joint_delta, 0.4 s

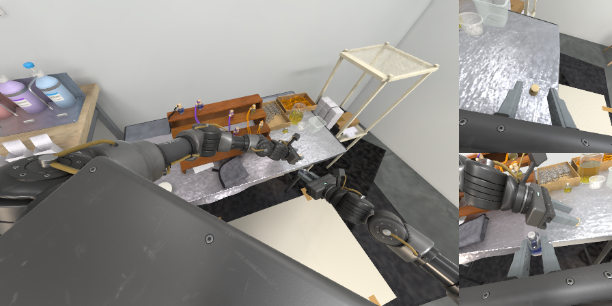R joints 38 46 -73 111 -8 -21 -125, 524 -114 109, 57 68 -47, 76 -64 0, 18. L joints 55 5 -88 60 -9 -21 -111, 672 -87 42, 60 -55 -58, -67 -74 0, 41. Torso joints 712. Camera 114 32 696, 51 26 -82, 45 -89 0

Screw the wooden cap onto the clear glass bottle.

R500500500499500502500482 L498483498464504518496492
